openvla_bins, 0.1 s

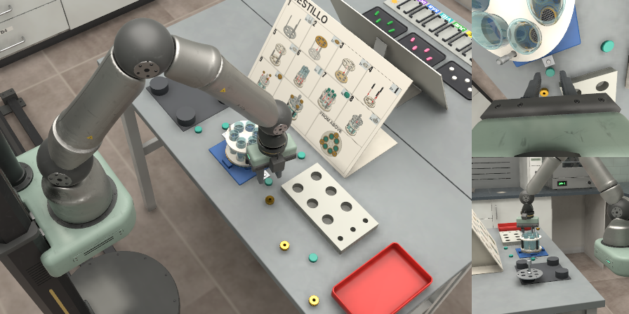R 83 46 1349, 0 59 81, 93 -30 21, 38. Base. Camera 2004, 0 -59 -81

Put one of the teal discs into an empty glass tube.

128 129 128 128 128 128 87 128 128 128
